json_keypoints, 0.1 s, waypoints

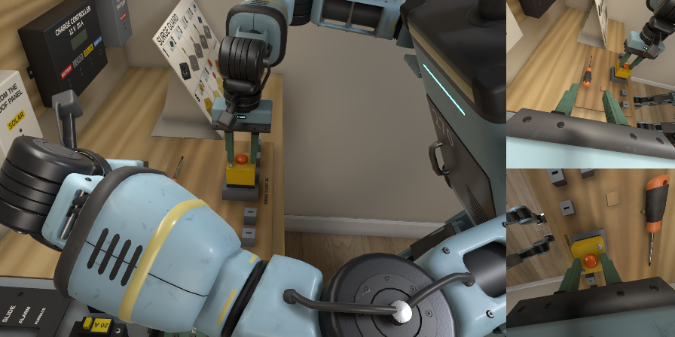R 486 -78 107, 0 0 -100, 100 -6 0, 36. L 647 133 223, -4 -80 -60, -100 4 1, 46. Base. Camera 468 561 578, -1 -79 -62, -100 -1 2
{"right": {"points": [485.7, -77.6, 226.9, 458.3, -75.9, 106.8, 513.7, -79.4, 107.0]}, "left": {"points": [651.8, 228.8, 294.1, 614.0, 134.0, 222.8, 680.2, 131.1, 222.3]}, "base": [0.0, 0.0, 0.000]}

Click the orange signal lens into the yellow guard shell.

{"right": {"points": [485.9, -76.4, 226.9, 456.5, -76.0, 106.9, 515.2, -79.2, 106.9]}, "left": {"points": [652.9, 227.9, 293.7, 613.8, 133.5, 222.6, 679.9, 129.8, 222.0]}, "base": [-0.6, -0.2, 0.000]}
